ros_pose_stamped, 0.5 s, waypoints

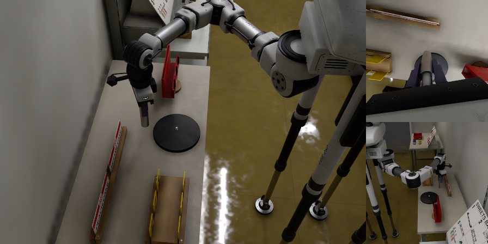R 681 -1 925, 0 1 -100, 37 -93 0, 26. Base. Camera 508 808 1845, 4 -64 -77, -100 -6 1
pose: {position: {x: 0.6808, y: -0.0014, z: 0.9247}, orientation: {x: -0.982, y: -0.189, z: -0.002, w: 0.003}}
gripper: {position: 0.0262}
base: {forward: 0.0000, left: 0.0000, turn_left: 0.000}

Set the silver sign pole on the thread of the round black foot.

pose: {position: {x: 0.5805, y: -0.0263, z: 0.9019}, orientation: {x: -0.948, y: -0.318, z: 0.003, w: 0.004}}
gripper: {position: 0.0172}
base: {forward: 0.0001, left: 0.0000, turn_left: 0.000}
